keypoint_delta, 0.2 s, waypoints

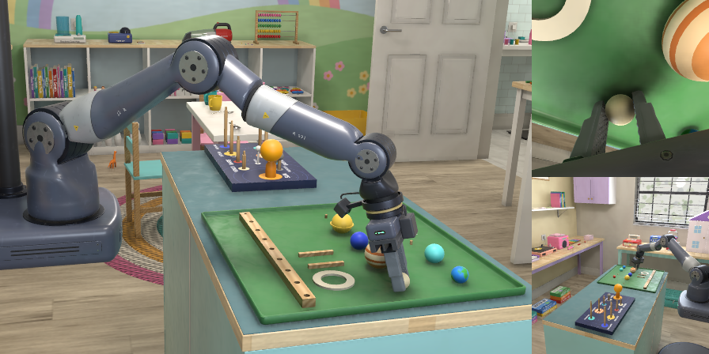R 249 502 1077, 27 96 -11, 37 0 93, 29. Base. Camera 523, 1 29 96, 100 -3 0

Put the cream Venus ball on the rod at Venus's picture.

R500495500510499526490499475 B500500500
